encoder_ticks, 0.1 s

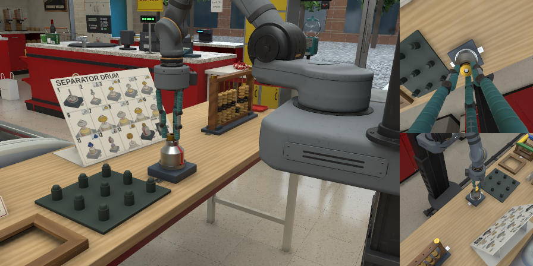R joints 25 -16 33 122 -8 29 155, 511 -113 933, -1 0 -100, 15 -99 0, 32. Torso joints 824. Base. Camera -34 749 1263, 44 -84 -31, -88 -47 2
2332,1861,2418,3441,1963,2382,3815,32,824,0,0,2048

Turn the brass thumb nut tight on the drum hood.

2331,1861,2419,3440,1963,2382,3815,42,824,0,0,2048
